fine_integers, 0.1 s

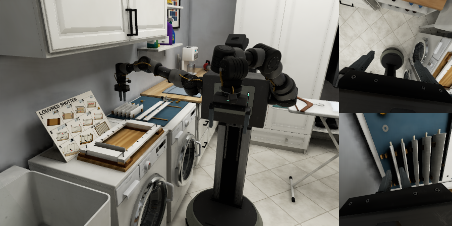R -87 -885 106, 0 0 -100, -3 100 0, 23. L 605 60 336, 0 0 -100, 0 -100 0, 110. Base. Camera 1396 180 692, -85 -38 -37, -41 91 0
-8740,-88481,10562,-542,31378,24,2259,60518,5951,33568,-31414,-4,4,11000,0,0,0

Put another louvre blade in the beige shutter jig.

-8727,-88522,10074,-552,31384,16,2259,60510,5939,33568,-31415,-2,2,11000,0,2,1
